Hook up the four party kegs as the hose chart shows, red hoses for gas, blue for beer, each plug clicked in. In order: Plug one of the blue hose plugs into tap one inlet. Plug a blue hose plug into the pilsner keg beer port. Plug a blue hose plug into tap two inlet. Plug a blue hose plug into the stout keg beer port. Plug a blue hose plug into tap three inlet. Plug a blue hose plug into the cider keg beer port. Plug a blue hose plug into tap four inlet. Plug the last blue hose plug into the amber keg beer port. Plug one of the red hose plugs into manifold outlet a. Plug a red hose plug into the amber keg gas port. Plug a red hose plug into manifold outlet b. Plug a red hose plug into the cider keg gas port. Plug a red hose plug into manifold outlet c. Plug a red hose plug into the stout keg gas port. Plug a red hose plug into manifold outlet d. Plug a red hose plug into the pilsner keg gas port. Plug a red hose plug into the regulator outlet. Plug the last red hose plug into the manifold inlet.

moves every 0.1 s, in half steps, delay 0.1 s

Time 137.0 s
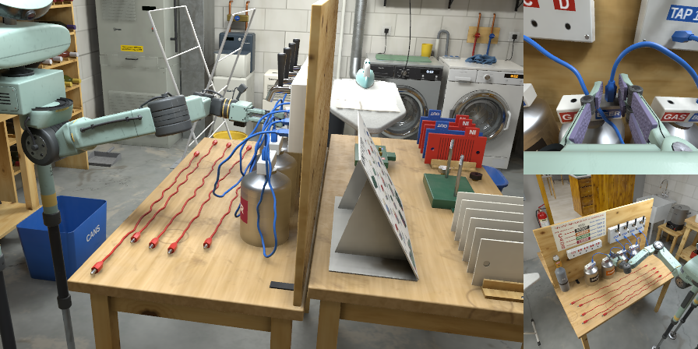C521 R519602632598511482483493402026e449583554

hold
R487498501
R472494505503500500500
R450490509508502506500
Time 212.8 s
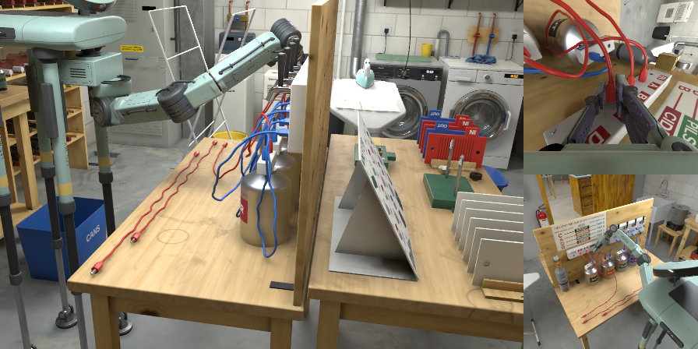C521 R537581663526569567509429570015e447587608

R519502493500504497500
R521504493500506497500
R523504492
R517504492
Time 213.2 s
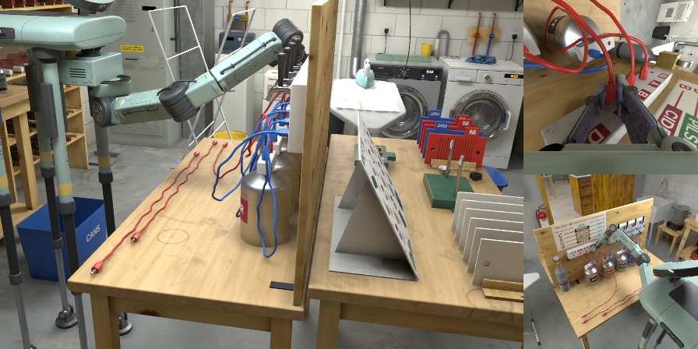C521 R539581662526569567509429570015e447586609

hold
hold
R509502497499504499500
R503502500500500500512e494494497
R500500500
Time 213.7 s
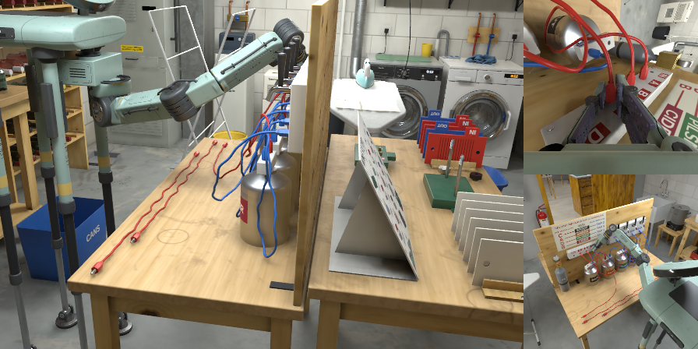C521 R539581662526569567509429570015e448586610

hold
hold
R500500500
hold
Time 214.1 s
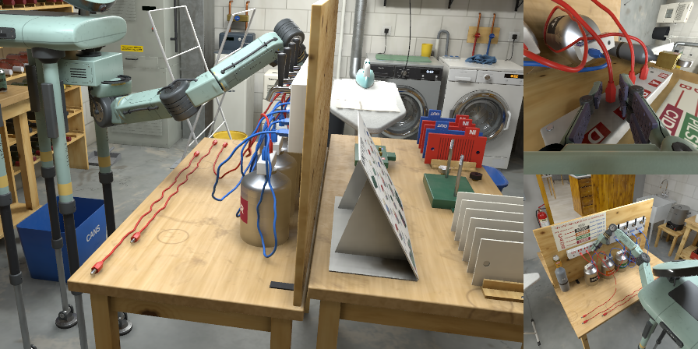C521 R539581662525569567509429570027e447585609

hold
R494494494
R486486488
R471472481499498499500
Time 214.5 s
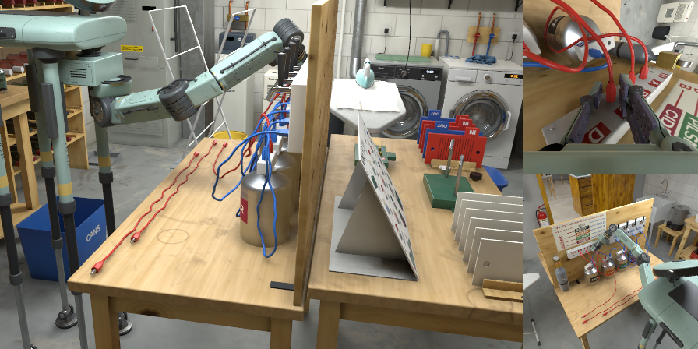C521 R539581662525569567509429570027e447585609

R451462478497496497500
R426454480496494496500
R408454488493492493500e445488453
R397462507490486490500e442492453
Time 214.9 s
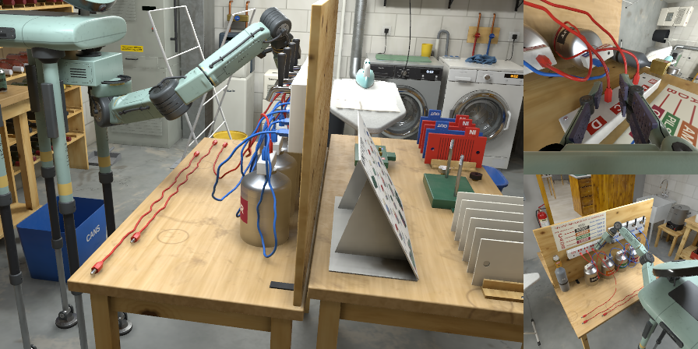C521 R527573658526570566505430571027e441584604

R396476530489482488500e450496462
R402496557488478487500e465504472
R412510578485474484500e479504484
R421522594482472484500e497502497
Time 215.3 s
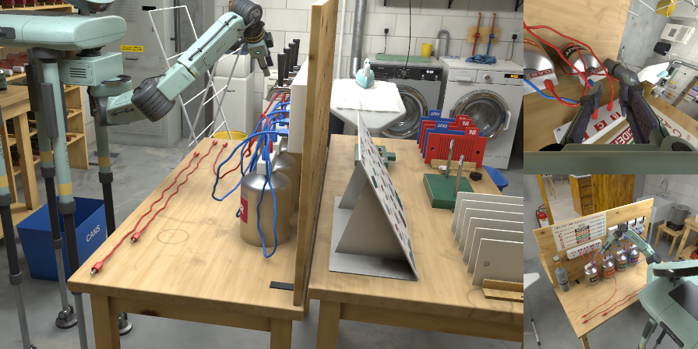C521 R506569665525573563490437577027e431583595

R427528603482470484500e507502504
R428532607482470484500e514494512
R425534610482468484500e519490517
R427532609483468485500e523482525
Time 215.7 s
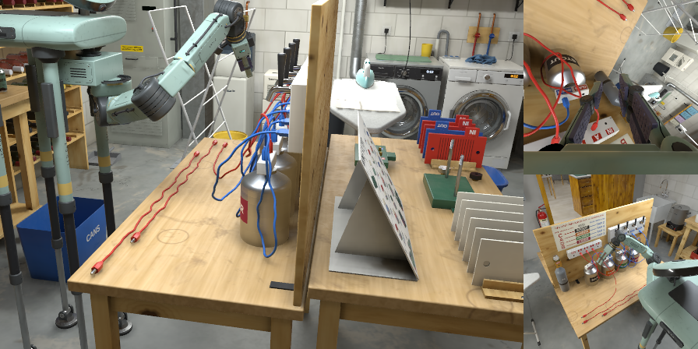C521 R491575686522579558467450580027e431582596

R428534610482468484500
R435542606481466485500
R447550601481466485500
R459566597479464487500
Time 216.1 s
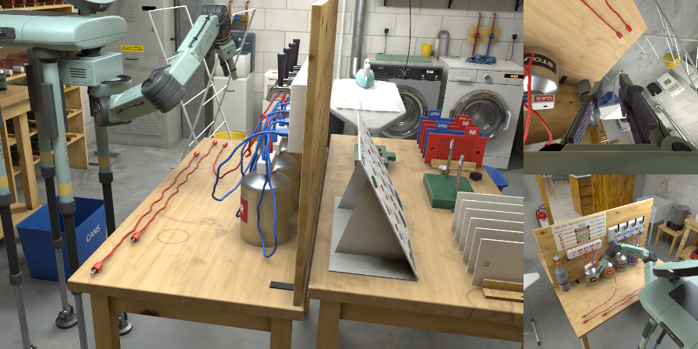C521 R477583708519584551444466576027e437578602

R472580593478462488500e554486565
R482592589476458490500e556490574
R489598587475458491500
R492602585475458491500
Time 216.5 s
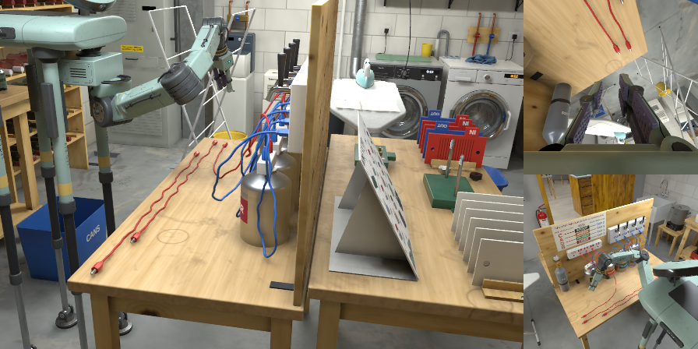C521 R472597724514589543425481564027e448575615

R494604586475456491500
R494604583476456492500e554514603
R494600578477458497500e546516603
R494592564479464498500e537522591
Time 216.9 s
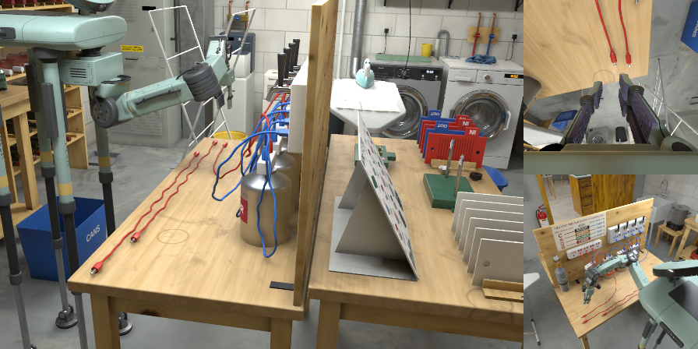C521 R470621744507596527407496537027e460577635

R496582548480468500500e529524580
R499560528486478500500e517518553
R500540514490486501500e509510533
R500520506e504506513
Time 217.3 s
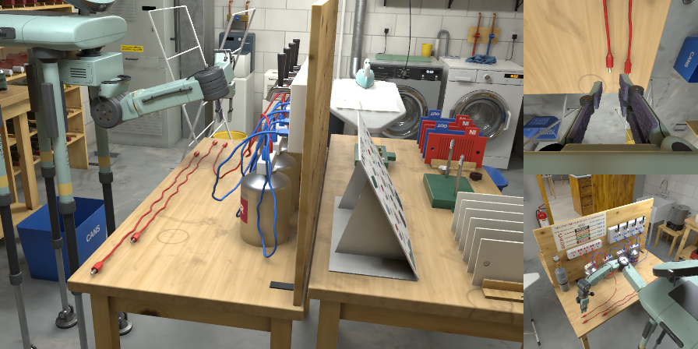C521 R469635752503599517402500519027e466581652

R500506500
hold
hold
R500514497
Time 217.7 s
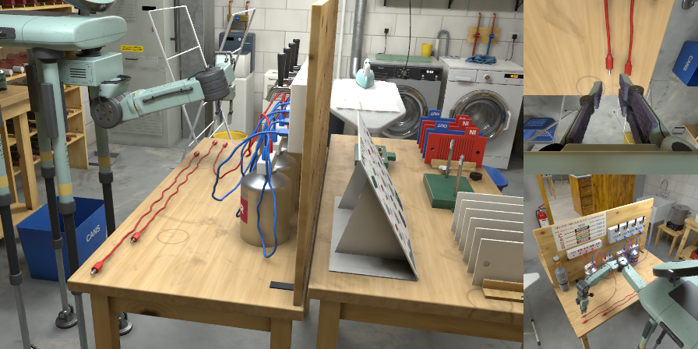C521 R469637753502599515401500516027e466582653

R500530492
R500556486497502500500
R500574480e506530489
R499582482497500500500e506530489
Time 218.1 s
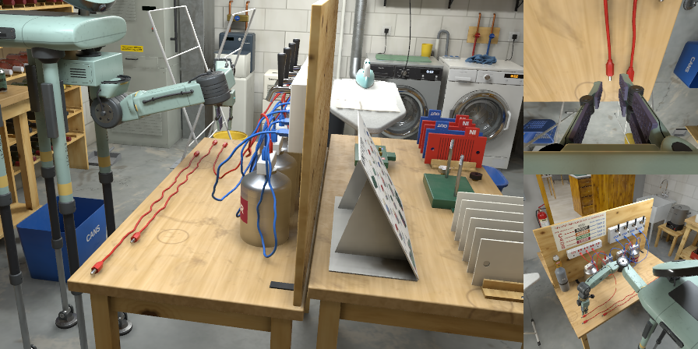C521 R469645751502599514401500517027e467585652

R498576486497500500500e506530492
R499558493e506528500
R500542497e504522502
R501524499e501508499
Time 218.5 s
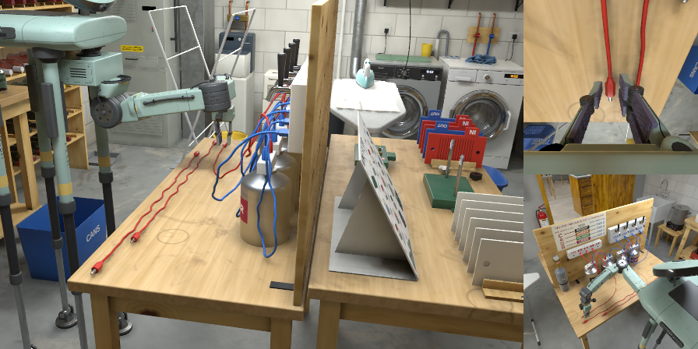C521 R469658748502599512401500517027e468591651

R499512501
R500504500
hold
R500504500500500500473
hold
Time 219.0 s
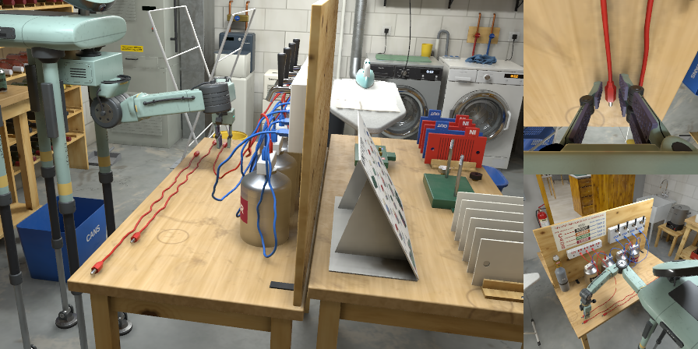C521 R469661748502599512401500517027e469592651

hold
hold
R503502500
hold
